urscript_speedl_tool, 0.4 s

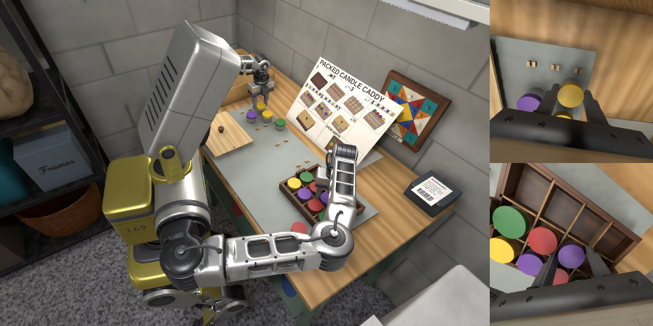R 274 755 525, 0 100 0, 97 0 -23, 54. L 69 764 1064, 0 100 0, 89 -1 45, 46. Base. Camera 818, 0 74 67, 100 1 0

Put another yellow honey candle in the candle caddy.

speedl(in_tool([0.000, 0.000, -0.019, 0.00, 0.00, 0.00]), a=5) # right
rq_move(130) # right
speedl(in_tool([0.000, 0.000, -0.019, 0.00, 0.00, 0.00]), a=5) # left
rq_move(171) # left
set_base([0.000, 0.000, 0.000])
